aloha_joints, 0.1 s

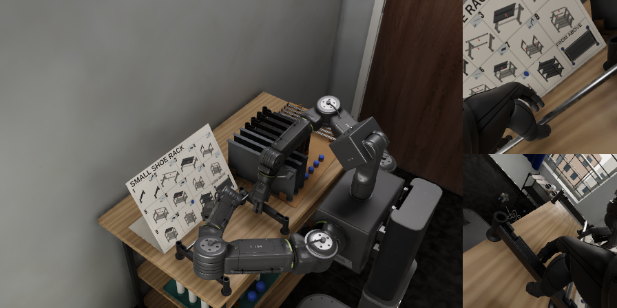R joints 99 34 -108 116 96 -50 -15, 401 -25 60, 3 -20 -98, -5 98 -20, 44, tips 11 11 104, 17 68 106, 3 68 105, -8 34 55, -18 33 50. L joints 99 49 -109 120 58 -66 80, 497 146 69, -10 -4 -99, -99 2 10, 31, tips 9 -18 104, 18 -61 105, 4 -62 105, -8 -34 56, -18 -33 51. Torso joints 638. Base. Camera -214 1020 1407, 44 -60 -67, -81 -59 0
[1.722, 0.853, -1.896, 2.087, 1.011, -1.150, 1.393, 0.39, 0.009, -0.018, 0.104, 0.018, -0.061, 0.105, 0.004, -0.062, 0.105, -0.008, -0.034, 0.056, -0.018, -0.033, 0.051, 1.723, 0.588, -1.891, 2.028, 1.676, -0.869, -0.257, 0.55, 0.011, 0.011, 0.104, 0.017, 0.068, 0.106, 0.003, 0.068, 0.105, -0.008, 0.034, 0.055, -0.018, 0.033, 0.050, 0.638, 0.000, 0.000, 0.000]

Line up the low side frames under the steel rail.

[1.733, 0.862, -1.894, 2.090, 1.026, -1.136, 1.349, 0.41, 0.011, -0.015, 0.104, 0.019, -0.064, 0.105, 0.005, -0.064, 0.105, -0.008, -0.034, 0.056, -0.018, -0.033, 0.050, 1.722, 0.588, -1.891, 2.027, 1.676, -0.869, -0.257, 0.54, 0.011, 0.012, 0.105, 0.018, 0.067, 0.105, 0.003, 0.068, 0.105, -0.008, 0.034, 0.055, -0.018, 0.033, 0.051, 0.638, 0.000, 0.000, 0.000]
